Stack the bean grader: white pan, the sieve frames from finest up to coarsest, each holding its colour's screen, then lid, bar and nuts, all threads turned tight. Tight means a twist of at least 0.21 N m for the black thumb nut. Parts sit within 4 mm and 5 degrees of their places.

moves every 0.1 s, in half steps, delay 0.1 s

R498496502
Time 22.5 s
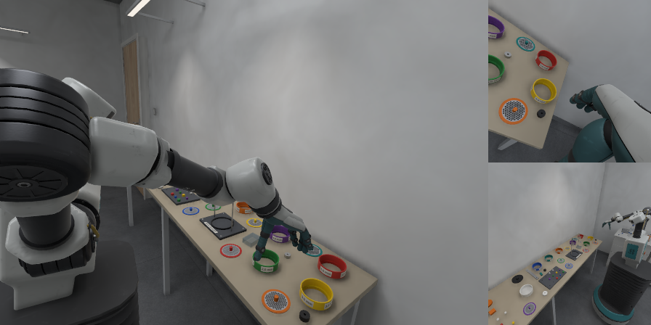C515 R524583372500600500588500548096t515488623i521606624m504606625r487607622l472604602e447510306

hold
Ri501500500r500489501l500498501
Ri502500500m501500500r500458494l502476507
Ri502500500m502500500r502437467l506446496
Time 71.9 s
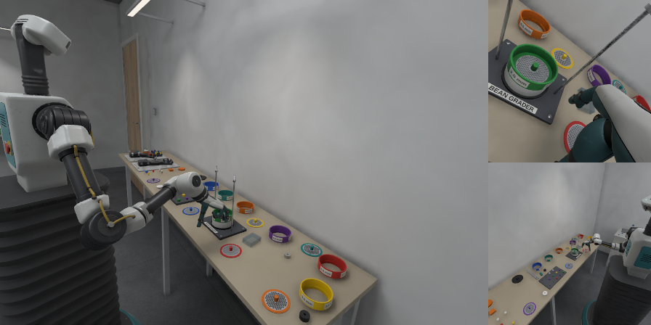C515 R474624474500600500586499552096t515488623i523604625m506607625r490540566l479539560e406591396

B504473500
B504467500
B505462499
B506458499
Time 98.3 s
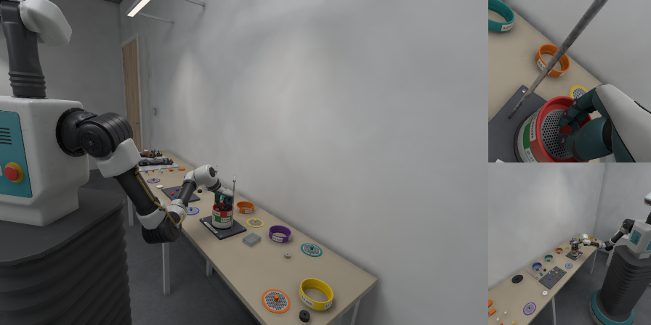C515 R482626508501600501580499560006t516536624i524557626m507556625r490543556l478541551e438601420

R498460500t500497500i500503500m501503500
R498450500t500495500i500505500m500505500
R500450502t500483500i501518500m500518500r500498504l500499501
R507454507500502500500t500473500i500526500m500526500r500499503l501498505
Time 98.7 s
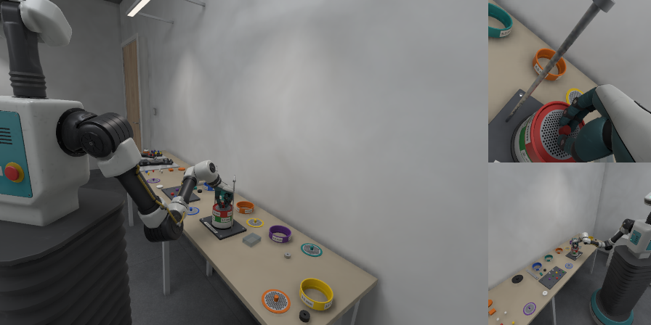C515 R482620508501600501580498560012t515533624i524560625m507559625r490543556l478541551e440601421

R518458517500504500500t500466500i499533500m500531501r500498507l500499504
R536456528498506502500t500472499i499532498m499532500r500499504l500499503
R551452536498508502500t500481498i499521498l500500502
R564448536t500490498r500500502
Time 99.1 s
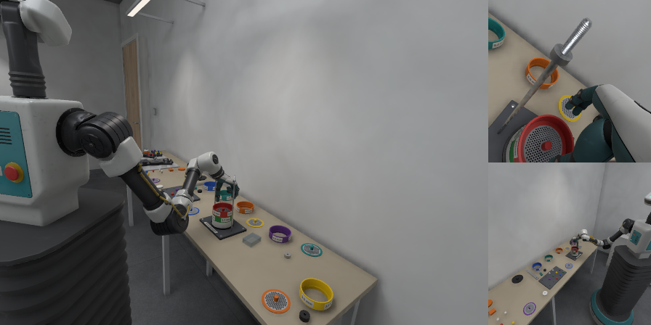C515 R488610513500600500582500557090t515495624i524601625m507599626r490541562l478540556e446594431

R563450525500506500500t500495499l501500502
R555456514500506500500r500500502
R539468508r500500502l500500502
R522482503l500500502
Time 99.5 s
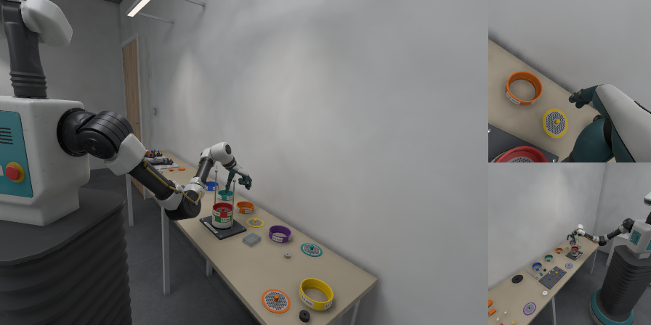C515 R499602518500600500584501554096t515488623i524606624m506606625r490541564l479539558e452588437

Rr500499501
hold
hold
hold
hold
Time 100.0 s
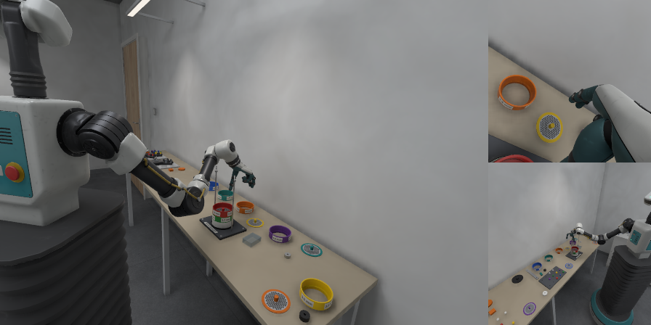C515 R502600518500600500585500553096t515488623i524606624m506606625r490540566l478539559e453586438

B501500501
B505499508
B513497519
B522494531
B530493541
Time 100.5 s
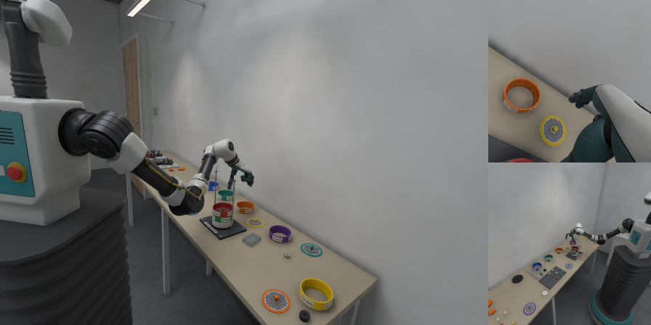C515 R499600523500600500583500556096t515488623i524606624m506606625r490540566l478539559e453586442

B536492549
R497498506 B541491556
B544490562
B545490564
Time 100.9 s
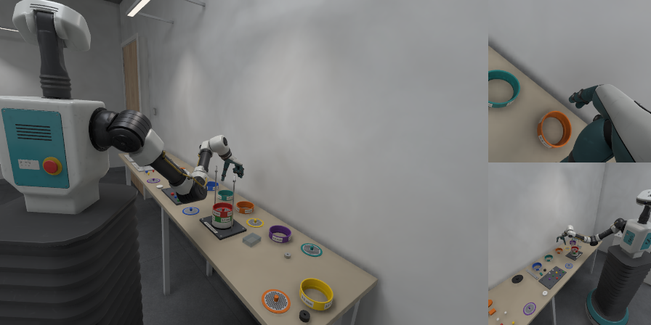C515 R484600562500600500573500569096t515488623i524606624m506606625r490540566l478539559e451586478

B546491565
B545491563
B542491558
B537492552
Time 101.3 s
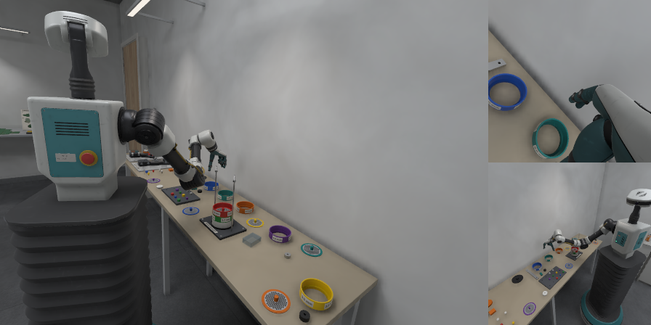C515 R461600597500600500560500580096t515488623i524606624m506606625r490540566l479539559e444586504

B530494543
B523495533
B515496521
B507498510
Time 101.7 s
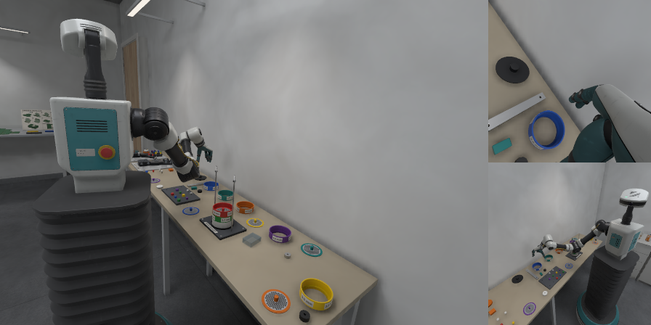C515 R437601623500600499548500588096t515488623i524606624m506606625r490540566l479539559e434586529

hold
hold
hold
hold
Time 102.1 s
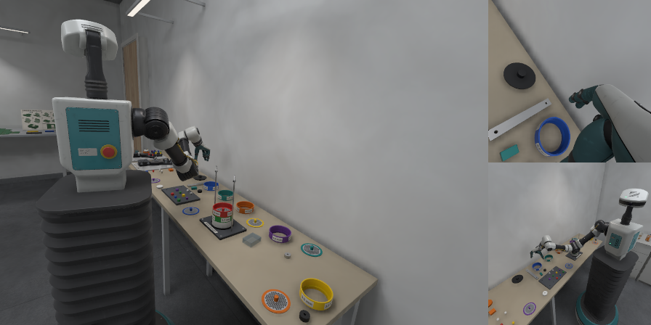C515 R436600623500600500547500588096t515488623i524606624m506606625r490540566l479539559e433586529

hold
hold
hold
hold
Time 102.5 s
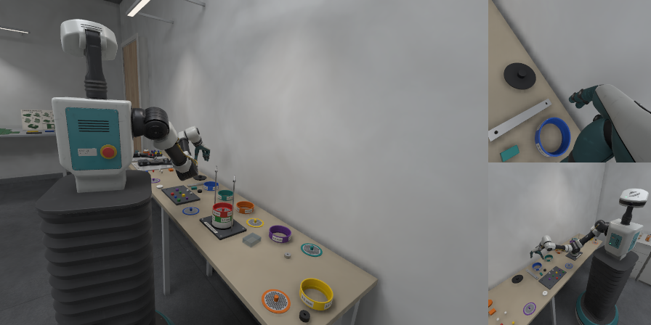C515 R435600624500600500547500588096t515488623i524606624m506606625r490540566l479539559e433586530

hold
R498496498
hold
hold
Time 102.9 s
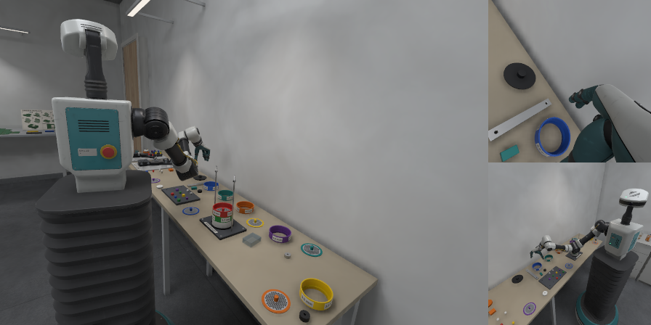C515 R435600624500600500547500588096t515488623i524606624m506606625r490540566l479539559e433586530

hold
hold
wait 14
R512518500500502500500
R528542504500504500500
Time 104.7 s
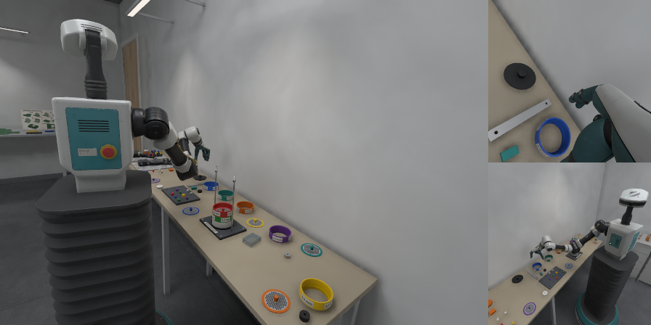C515 R436602624500600500547500588096t515488623i524606624m506606625r490540566l479539559e433586530

R545568509500506500500
R555582512502508500500
R559592513502510500500
R555590514502510500500
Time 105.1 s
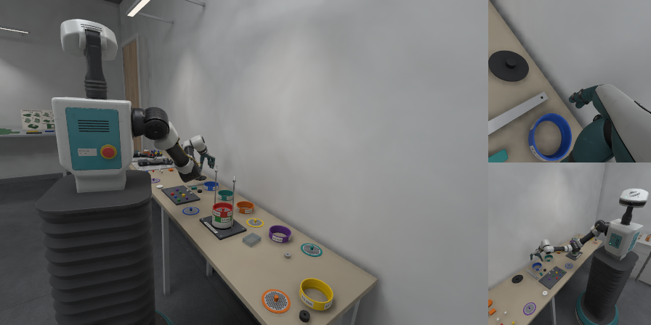C515 R445616627500600500551500586096t515488623i524606624m506606625r490540566l479539559e437587527

R539578508
R524558503502504498500
R508530499
hold
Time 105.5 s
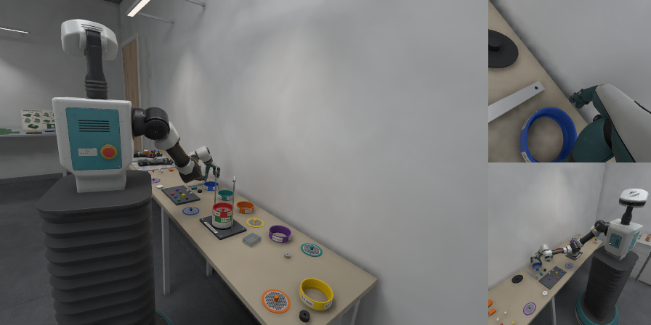C515 R453632629500600500555500583096t515488623i524606624m506606625r490540566l479539559e437588527

R498496498500500500500
R498496498
hold
hold
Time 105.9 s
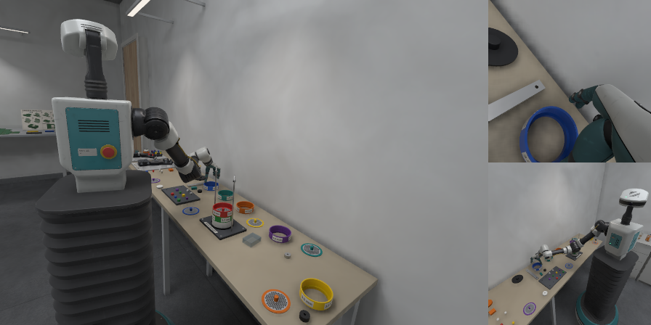C515 R453632629500600500555500583096t515488623i524606624m506606625r490540566l479539559e437587527

hold
Rt500497499i498506498m498505499
Rt500495498
Rm498505499
Rt500496499m499503500
hold
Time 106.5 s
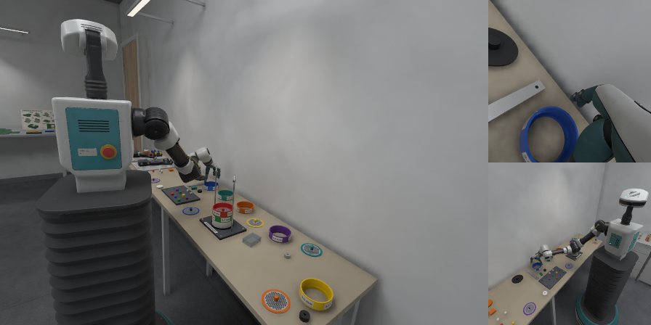C515 R453632629500600500555500583096t515484621i522610623m504611624r490540566l479539559e437587527

Rt501498499m500502500
Rt500499500
hold
hold
R500508500
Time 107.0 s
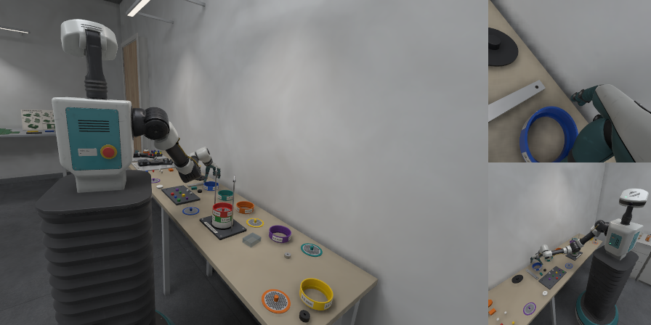C515 R453632629500600500555500583096t515481620i522610623m504613625r490540566l479539559e437587527

R500522502
R498538502
R498542500
R499536496i500502499
